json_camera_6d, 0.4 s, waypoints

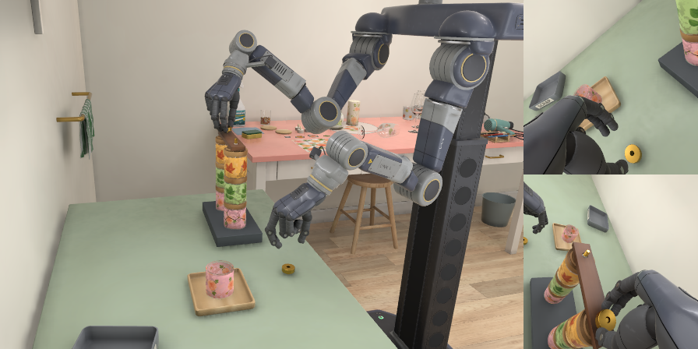R -97 -133 1229, -3 95 32, -44 28 -85, 22, tips 16 27 124, 24 65 125, 6 65 125, -9 40 58, -21 39 53. L 62 145 1011, -2 93 36, 96 -8 25, 40, tips 15 -19 124, 24 -74 126, 6 -74 125, -10 -41 66, -21 -39 59. Base. Camera 1344, 3 -95 -32
{"right": {"position": [-0.097, -0.133, 1.229], "rotation": [0.896, 0.172, -0.408, -0.442, 0.276, -0.854], "gripper": 0.022, "thumb": [0.016, 0.027, 0.124], "index": [0.024, 0.065, 0.125], "middle": [0.006, 0.065, 0.125], "ring": [-0.009, 0.040, 0.058], "little": [-0.021, 0.039, 0.053]}, "left": {"position": [0.062, 0.145, 1.011], "rotation": [-0.266, -0.351, 0.898, 0.964, -0.079, 0.254], "gripper": 0.040, "thumb": [0.015, -0.019, 0.124], "index": [0.024, -0.074, 0.126], "middle": [0.006, -0.074, 0.125], "ring": [-0.010, -0.041, 0.066], "little": [-0.021, -0.039, 0.059]}, "base": [0.000, 0.000, 0.000]}

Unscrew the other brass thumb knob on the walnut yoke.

{"right": {"position": [-0.097, -0.134, 1.229], "rotation": [0.989, -0.019, 0.148, 0.146, 0.319, -0.936], "gripper": 0.008, "thumb": [0.015, 0.040, 0.121], "index": [0.023, 0.059, 0.123], "middle": [0.006, 0.060, 0.123], "ring": [-0.010, 0.041, 0.058], "little": [-0.021, 0.040, 0.052]}, "left": {"position": [0.062, 0.145, 1.011], "rotation": [-0.266, -0.350, 0.898, 0.964, -0.079, 0.254], "gripper": 0.040, "thumb": [0.015, -0.019, 0.124], "index": [0.024, -0.074, 0.126], "middle": [0.006, -0.074, 0.125], "ring": [-0.010, -0.041, 0.065], "little": [-0.022, -0.040, 0.059]}, "base": [0.000, 0.000, 0.000]}
